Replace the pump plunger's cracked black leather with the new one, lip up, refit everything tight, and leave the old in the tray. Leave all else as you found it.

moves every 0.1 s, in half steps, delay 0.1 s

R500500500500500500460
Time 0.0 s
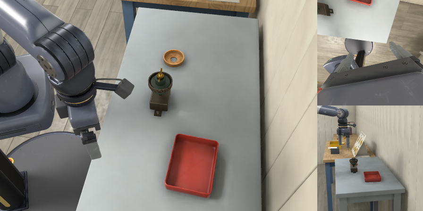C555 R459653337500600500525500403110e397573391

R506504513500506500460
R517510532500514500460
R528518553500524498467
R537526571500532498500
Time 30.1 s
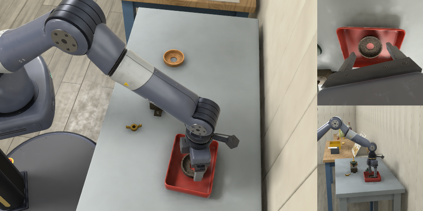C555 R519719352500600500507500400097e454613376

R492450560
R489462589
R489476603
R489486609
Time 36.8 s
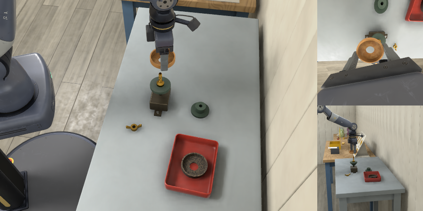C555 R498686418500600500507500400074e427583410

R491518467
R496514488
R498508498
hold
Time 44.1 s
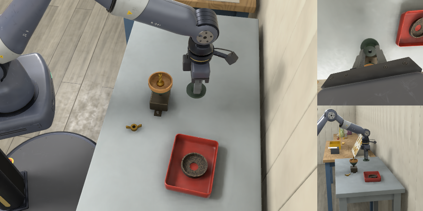C555 R523699403500600500499500400033e446598403

R419440524
R411458527
R419484526
R436506519
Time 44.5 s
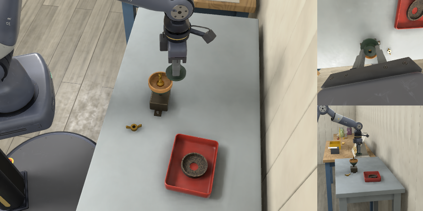C555 R505684409500600500499500400033e430585406

R463516509
R486514504
R496508501
hold
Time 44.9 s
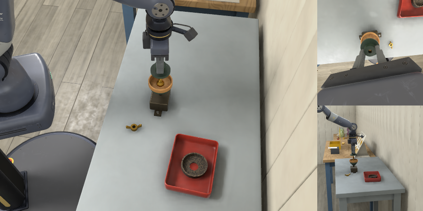C555 R496686412500600500499500400033e425582407

hold
R500508498
R500520498
R500530498
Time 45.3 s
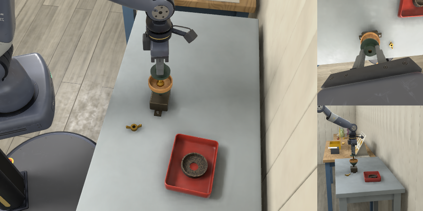C555 R496687412500600500499500400033e425582407

R498536498
R498540498
R498540500
R500530500
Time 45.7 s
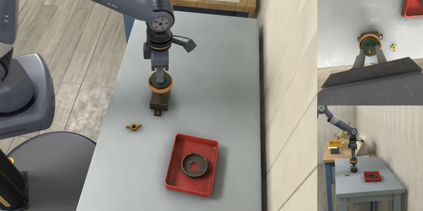C555 R496697412500600500499500400033e429584407

R500520498
R498508498
hold
hold
R500498498
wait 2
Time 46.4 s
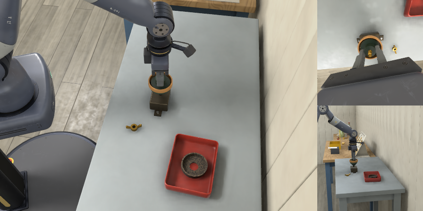C555 R496700412500600500499500400033e432586407

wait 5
R498498498500500500515
hold
hold
hold
hold
R500500500
R500500500
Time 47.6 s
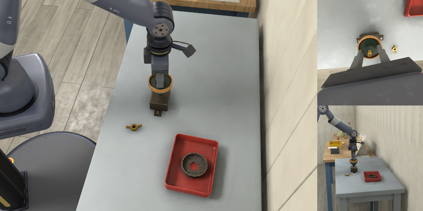C555 R496700412500600500499500400043e432586407

hold
R498494498
R498476498500494500500
R498456498500488500496
